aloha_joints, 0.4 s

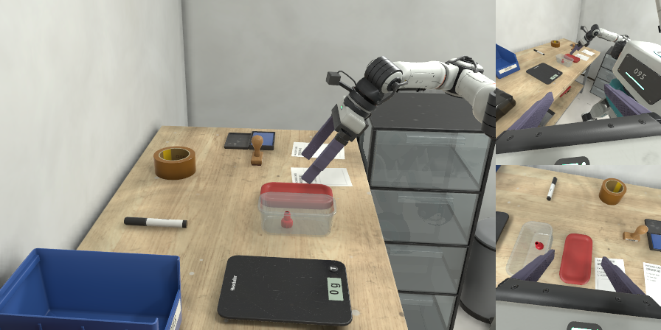R joints 94 138 -82 138 -108 76 46, 230 -584 970, 40 -40 -83, -71 -70 0, 118. L joints 80 39 -47 89 -47 90 -29, 408 58 1158, -31 -82 -49, -94 19 29, 128. Torso joints 319. Camera 1008 134 1464, -58 -70 -43, -77 64 0
[1.391, 0.683, -0.825, 1.562, -0.814, 1.577, -0.508, 1.00, 1.649, 2.412, -1.424, 2.410, -1.886, 1.324, 0.810, 0.92, 0.319]

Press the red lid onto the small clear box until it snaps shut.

[1.386, 0.685, -0.825, 1.565, -0.815, 1.575, -0.511, 1.00, 1.657, 2.395, -1.530, 2.388, -1.970, 1.263, 0.827, 0.92, 0.321]
